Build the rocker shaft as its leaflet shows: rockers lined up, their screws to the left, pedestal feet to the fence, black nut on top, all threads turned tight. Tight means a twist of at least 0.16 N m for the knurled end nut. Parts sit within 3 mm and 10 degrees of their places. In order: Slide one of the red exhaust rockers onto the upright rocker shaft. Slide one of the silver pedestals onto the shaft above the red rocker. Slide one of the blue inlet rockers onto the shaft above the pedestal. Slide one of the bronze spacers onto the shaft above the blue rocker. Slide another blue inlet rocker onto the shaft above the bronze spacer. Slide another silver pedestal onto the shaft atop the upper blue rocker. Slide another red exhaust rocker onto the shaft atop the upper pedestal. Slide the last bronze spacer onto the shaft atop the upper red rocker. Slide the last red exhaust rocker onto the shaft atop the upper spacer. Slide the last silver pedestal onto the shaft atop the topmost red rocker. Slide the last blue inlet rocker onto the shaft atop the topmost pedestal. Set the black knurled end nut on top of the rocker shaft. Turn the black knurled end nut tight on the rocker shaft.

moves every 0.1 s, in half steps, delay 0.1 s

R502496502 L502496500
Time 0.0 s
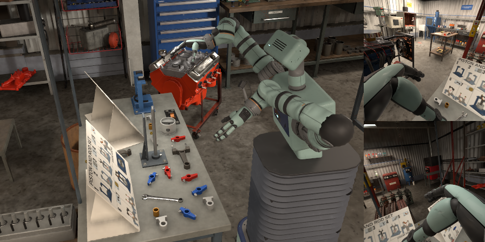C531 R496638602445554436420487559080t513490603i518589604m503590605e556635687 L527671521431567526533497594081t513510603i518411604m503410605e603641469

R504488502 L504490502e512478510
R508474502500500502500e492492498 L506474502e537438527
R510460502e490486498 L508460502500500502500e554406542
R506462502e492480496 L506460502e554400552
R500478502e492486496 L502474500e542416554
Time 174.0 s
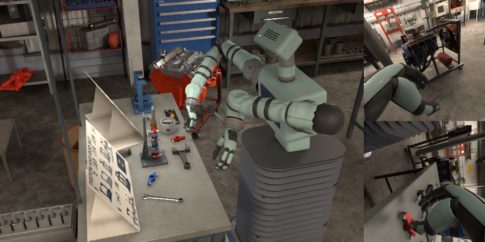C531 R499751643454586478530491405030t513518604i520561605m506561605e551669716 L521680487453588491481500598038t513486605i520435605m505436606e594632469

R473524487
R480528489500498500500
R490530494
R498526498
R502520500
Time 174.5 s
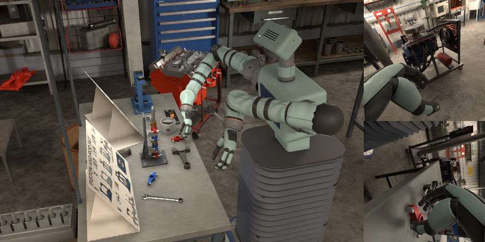C531 R494759640455586476532491406030t513518604i520561605m506561605e545677713 L520681486453588491481500598038t513486605i520435605m505436606e594632469

R502510500
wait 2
Rt500501500i500498500m500499501
Rt500505500i500495500m500496501
Ri500495500
Rt500505500i500494500m500494500
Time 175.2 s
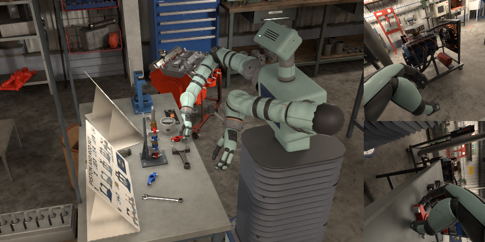C531 R494761640454586477532491406028t513519604i520559605m506560606e545680713 L521681486453588491481500598038t513486605i520435605m505436606e594632469

Rt500504500i500494500m500494500
Rt500504500i500494500m500494500
Rt500504500i500494500m500494500
Rt500504500i500494500m500494499
Rt500499500i500494500m500499499
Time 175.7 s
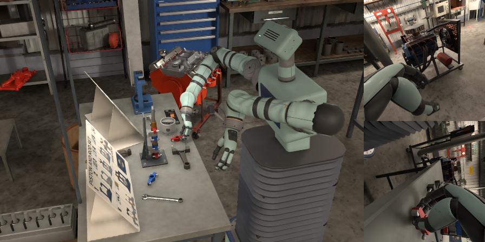C531 R494761640454586477532491406014t513525605i520551606m506552606e545680713 L521681486453588491481499598038t513486605i520435605m505436606e594632469

Rt500499500i500493500
Rt500504499i499497499m499497499
Rt501514496i498495497m499493497
Rt502522493i498492496m499490496
Rt503525490i498490494m499489495
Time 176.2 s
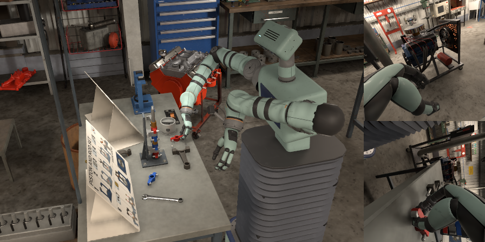C531 R494761640455586477532491406011t512524605i520546607m505550605e545680713 L521681486453588491481499598038t513486605i520435605m505436606e594632469

Rt503523491
R502480500i497489495
R502456502t502522492
R502432504500488500500t501517494i498491496m500491496
R504414508500476500500t501516495i498491497
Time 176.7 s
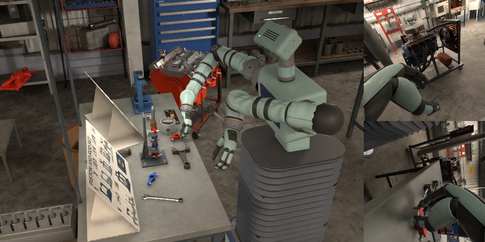C531 R494757641454586477532491406009t513527604i520547606m505550605e546676713 L520681487453588491481500598038t513486605i520435605m505436606e594632469

R507408514500468500500t501518494i498490496m500491496
R507408516500464500500t502520493m499490496
R507408516498462500500t502523491i498489495m499489495
R507408514498462500500
R505408514500464500500
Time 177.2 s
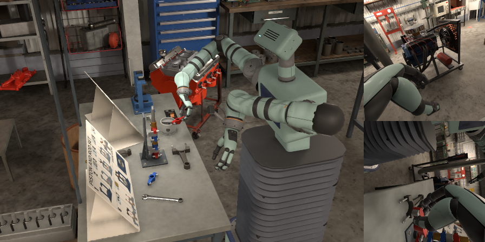C531 R496733644463586464558491419009t513526605i520547605m505549605e550664715 L521680486453588491481500598038t513486605i520435605m505436606e594632469

R505408514500464498500
R506408512500462498500
R506408512500462500500
R507410514500462500500
R507410516500462500500
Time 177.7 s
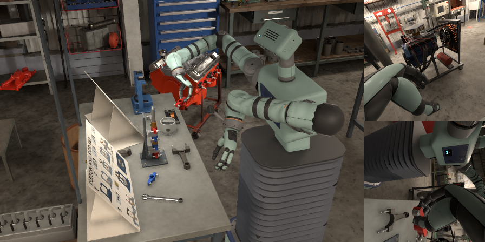C531 R497708648477586454582492443009t513527604i520547605m505549605e549659713 L521681487453588491481500598038t513486605i520435605m505436606e594632469

R509416516500466500500
R509424516500470498500
R509438514500474498500
R506454512498480500500
R504472506498488500500
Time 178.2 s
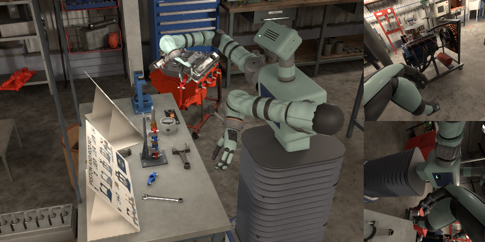C531 R499687652492586450595491471009t513527604i520547605m505549605e544657710 L521681487453588491481500598038t513486605i520435605m505436606e594632469

hold
Rt501522491
R504496500
hold
B501498506
B504494518
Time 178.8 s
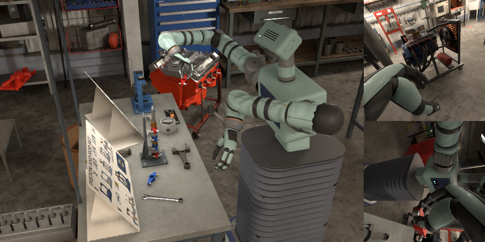C531 R500684653495586449597491476009t513527604i520547605m505549605e543657709 L521680487453588491481500598038t513486605i520435605m505436606e594632469

B507489532
B510484545
B512481556
B514478563
B515476569
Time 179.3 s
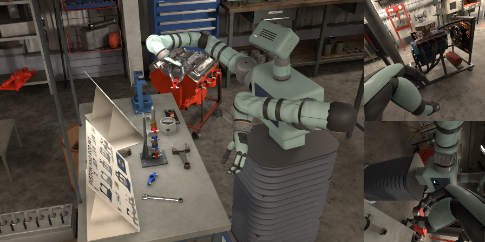C531 R487684642502586448599491489009t513527604i520547605m505549605e522657704 L530681480455588485467499595038t513486605i520435605m505436606e606632473

Rt501522492i498489496m499488494 B516476571
B516477569
B515478565
B512481557
B510484546
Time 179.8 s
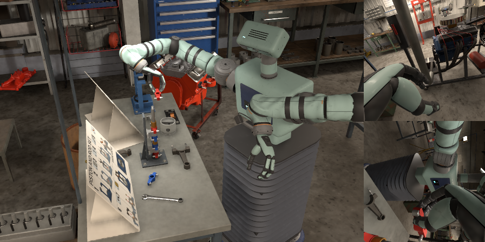C531 R466684618516586451598491516009t513526605i521547605m504549605e484657686 L551680473460588474444500583038t513486605i520435605m505436606e626632485

B507488534
B504493520
hold
hold
hold
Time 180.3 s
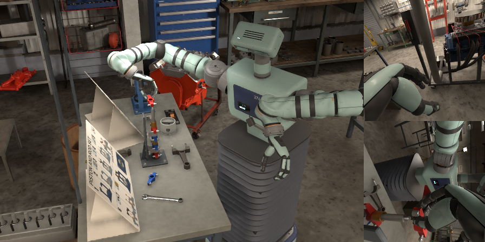C531 R460684606521586453596491526009t512526605i521546605m504549605e470657676 L560680471464588469435500576038t513486605i520435605m505436606e634632492

hold
hold
hold
R502500504496500502500
R504502508494500504500
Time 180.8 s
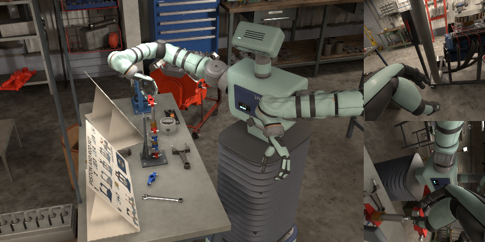C531 R460684606521586453596491526009t512526605i521546605m504549605e470657676 L560681471464588469435500576038t513486605i520435605m505436606e633632492

R506504508492500504500
R504506508492500504500
R504506508492500504500
R502508506
R502508504
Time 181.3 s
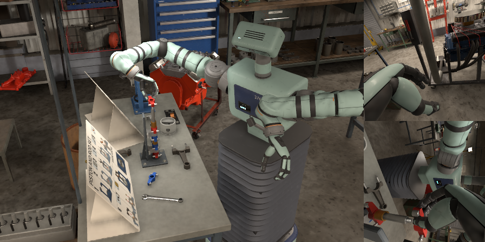C531 R461686608517583447596497527009t512526605i521546605m504549605e473656680 L560680471463588469435500576038t513486605i520435605m505436606e633632492

R502508502
R502508500
R504508500
R504508502
R502506502
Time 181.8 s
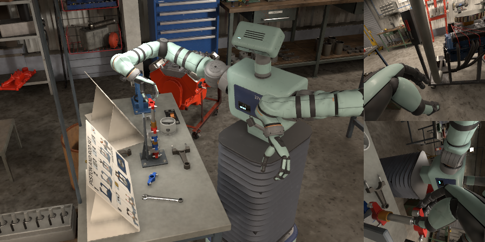C531 R461689608517583447596497527009t512526605i521546605m504549605e473656681 L560681471463588469435500576038t513486605i520435605m505436606e633632492

R502506500
R502508500
R502508502
R504508502
R504508500t501523491i496489495m501488493
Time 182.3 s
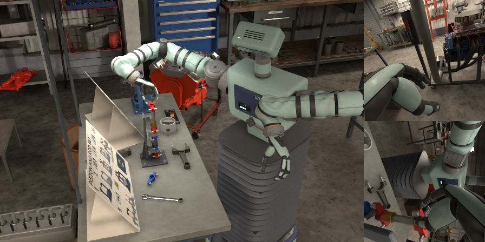C531 R461692608517583447596497527009t512526605i521546605m504549605e473657681 L560681471463588469435500576038t513486605i520435605m505436606e633632492

R502508500
R502508502
R502502502i498490496m499490495
hold
hold
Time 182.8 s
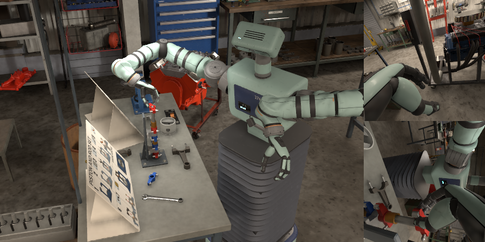C531 R461695608517583447596497527008t511526604i519546605m507549605e473658681 L560681471464588469435500576038t513486605i520435605m505436606e633632492

R502512502
R502528502
R502538502t504523491
R502544502
R502538502
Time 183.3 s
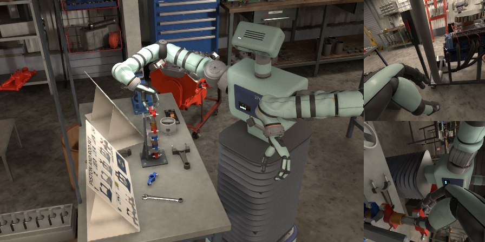C531 R461701608517583447596497527009t511526604i520546605m507549605e473659681 L560681471463588469435499576038t513486605i520435605m505436606e633632492

R502526502t503517494i498492497m498492496
R502512502t501506499i499497499m499497499
R502502502t500499500i500501500m500501500
Rt500499500i500501500m501501500
Rt500499500i500502500m501502500
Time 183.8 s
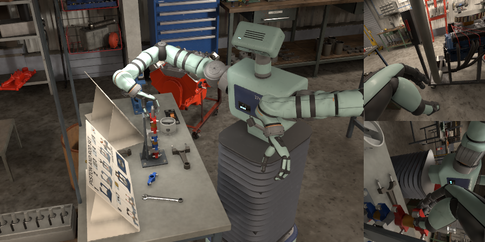C531 R461708608517583447596497527011t511525605i520547605m506550605e472661681 L560680471463588469435499576038t513486605i520435605m505436606e633632492

Rt500498500i500502500m501502500
Rt500495500i500507500m500505500
Rt501494500i500509500m499506500
Rt502497500i500508500
Rt502500500m499503500
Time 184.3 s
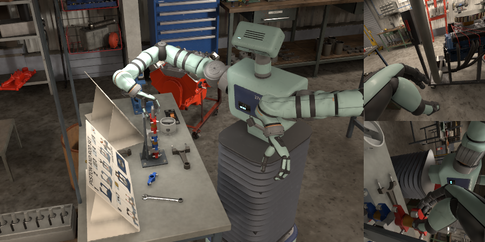C531 R461708608517583447596497527021t511520605i520553605m507555605e472661681 L560681471463588469435500576038t513486605i520435605m505436606e633632492

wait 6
R504496500
hold
hold
R500482504
R498464508
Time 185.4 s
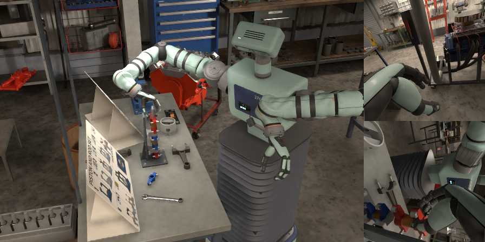C531 R461707608517583447596497527025t513520605i520558605m506558605e472661681 L560681471463588469435500576038t513486605i520435605m505436606e633632492

R497452520
R493448530t500499500i500502500m500502500
R493448532t500493500i500507500m500508500
R493452528t500490500i500510500m500510500
R495464522
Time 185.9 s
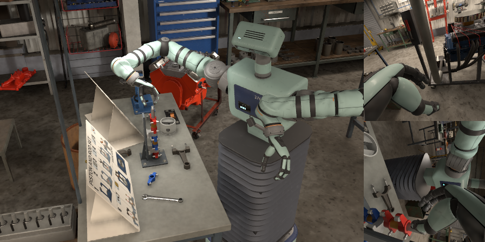C531 R459694615517583446596497527032t512517605i520561606m506562605e475656684 L560680471463588469435500576038t513486605i520435605m505436606e633632492

R497472516
R500484510
R502494504
hold
hold
R502496500500502500500
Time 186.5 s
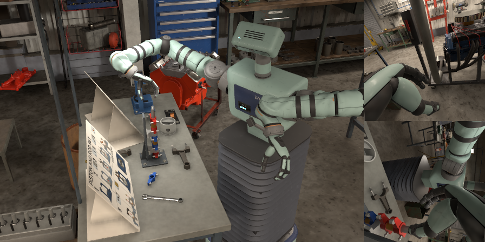C531 R458690618517583447596497527045t512510605i520568605m506568605e477655685 L560681471463588469435500576038t513486605i520435605m505436606e633632492

R502496500504506500500
R502496502510512500500
R502494502518522501500
R502494500524532501500e508486504
R502492500528542499500
